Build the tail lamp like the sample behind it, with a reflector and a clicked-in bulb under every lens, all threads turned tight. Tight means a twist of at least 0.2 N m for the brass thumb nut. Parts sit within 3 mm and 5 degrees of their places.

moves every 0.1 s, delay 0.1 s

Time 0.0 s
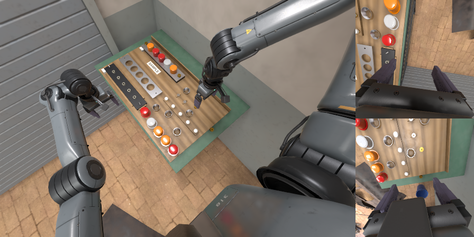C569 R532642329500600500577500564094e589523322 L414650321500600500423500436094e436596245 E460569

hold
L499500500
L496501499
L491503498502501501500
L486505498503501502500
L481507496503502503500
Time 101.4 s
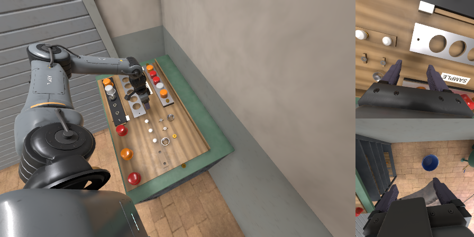C561 R591646190500600500557500418094e579527134 L451686374500600500455500589066e399575337 E555561

L552501481500518500500e527517511
L551503481500518500500e530514511
L550505483500517500500e531517509
L543512484500514500500
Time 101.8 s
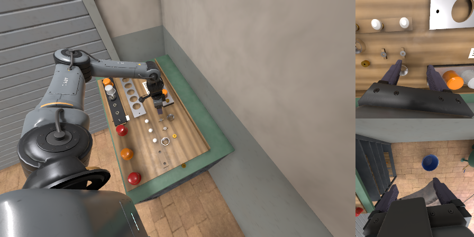C561 R591646190500600500557500418094e579527134 L474686366500600500481500598066e411582342 E555561

L536520486500510500500
L524522491
L512521495500501500500
L503516498
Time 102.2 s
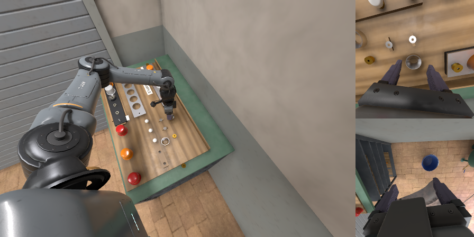C561 R591646190500600500557500418094e579527134 L488694360500600500493500600066e424591344 E555561

L501511499
L501505500
hold
hold
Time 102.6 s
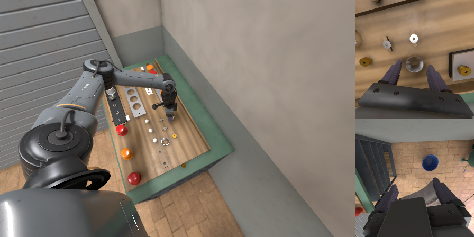C561 R591646190500600500557500418094e579527134 L488699360500600500494500600066e426594344 E555561

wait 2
L500509500
L500518500
L501518500
L501512501
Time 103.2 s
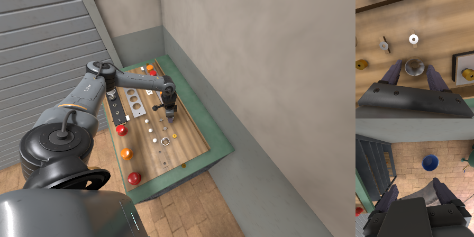C561 R591646190500600500557500418094e579527134 L488704360499600500494500600066e427596344 E555561

L500506500
hold
hold
L500500501500500500479
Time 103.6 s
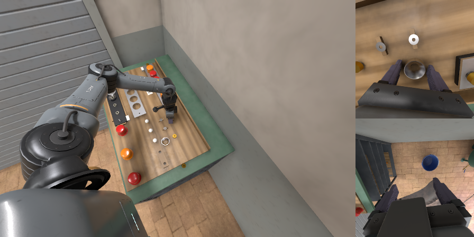C561 R590646190500600500557500418094e579527134 L488706360500600500494500600066e429597343 E555561

hold
hold
hold
hold
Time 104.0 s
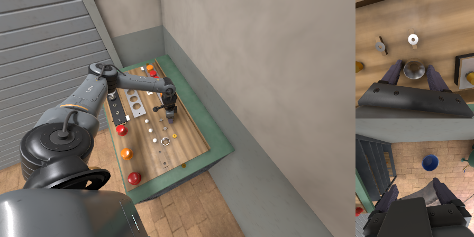C561 R591646190500600500557500418094e579527134 L488706360500600500494500600065e429597343 E555561

hold
hold
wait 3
L499486500
L496471501
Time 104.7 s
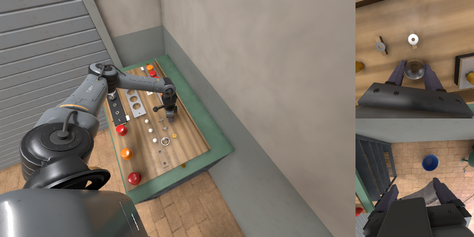C561 R591646190500600500557500418094e579527134 L488706360500600500494500600049e429597343 E555561

L486462504
L475462506
L464471508
L456482510
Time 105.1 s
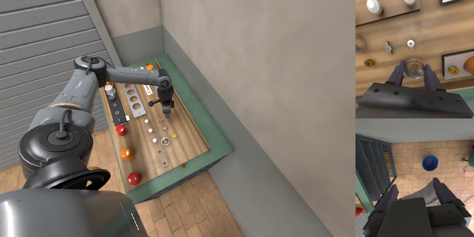C561 R591646190500600500557500418094e579527134 L482691362500600501493499600049e419589344 E555561

L452491511
L451497512
L451500512
L451500511
